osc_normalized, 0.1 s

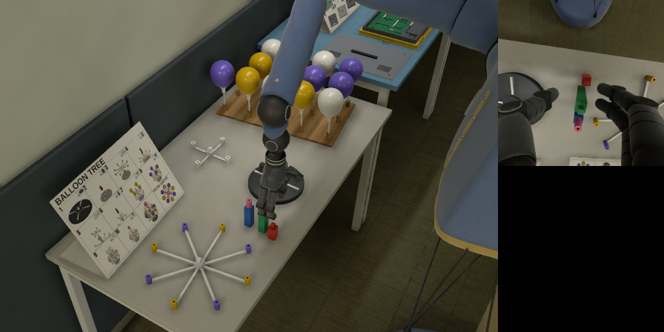R 626 -18 875, -1 0 -100, 8 100 0, 67, tips 0 -51 177, 15 38 178, -15 38 178. Base. Camera 217 1142 2138, 29 -69 -67, -92 -39 -1

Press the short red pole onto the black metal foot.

[-0.007, 0.009, -0.022, -0.001, -0.001, -0.005, 0.32, 0.000, 0.026, 0.000, 0.000, 0.000, 0.000, 0.000, 0.000, 0.000, 0.000, 0.000, 0.000]
